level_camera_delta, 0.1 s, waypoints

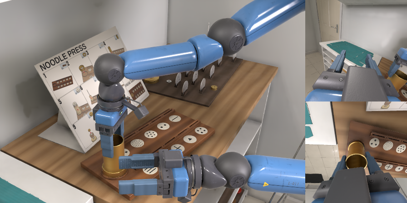R -97 561 732, -1 100 0, 31 0 95, 57. L -50 477 525, -100 -1 -8, -8 0 100, 63. Base. Camera 670, 1 50 86, 100 -1 0

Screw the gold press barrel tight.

R500517500499517499488 L496501500500500500500 B501500500
